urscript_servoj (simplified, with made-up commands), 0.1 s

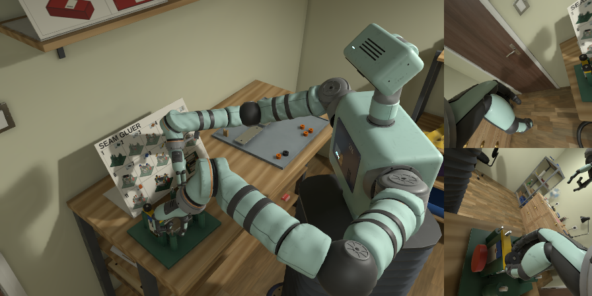R joints 61 32 -33 59 120 -104 -35, 564 -137 158, 0 0 -100, -7 100 0, 23, tips 13 21 104, 20 56 105, 5 56 105. L joints 94 71 -75 101 99 -82 79, 558 234 346, 0 0 -100, -100 0 0, 21, tips 13 -16 104, 13 -62 105, 5 -37 62. Torso joints 311. Base. Camera 462 763 992, -3 -79 -61, -100 4 0
right: servoj([1.0653, 0.5527, -0.5687, 1.0347, 2.0905, -1.8126, -0.6149])
right: rq_move(183)
right: set_thumb([0.013, 0.021, 0.104])
right: set_index([0.020, 0.056, 0.105])
right: set_middle([0.005, 0.056, 0.105])
left: servoj([1.6417, 1.2475, -1.3034, 1.7635, 1.7206, -1.4340, 1.3720])
left: rq_move(189)
left: set_thumb([0.013, -0.016, 0.104])
left: set_index([0.013, -0.062, 0.105])
left: set_middle([0.005, -0.037, 0.062])
set_torso([0.311])
set_base([0.000, 0.000, 0.0000])

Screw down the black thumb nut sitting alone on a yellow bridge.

right: servoj([0.9536, 0.6361, -0.5698, 1.3064, 1.8344, -1.5459, -0.2446])
right: rq_move(243)
right: set_thumb([0.015, 0.044, 0.096])
right: set_index([0.019, 0.046, 0.102])
right: set_middle([0.005, 0.046, 0.101])
left: servoj([1.6415, 1.2488, -1.3031, 1.7646, 1.7209, -1.4335, 1.3719])
set_base([0.000, 0.000, 0.0005])
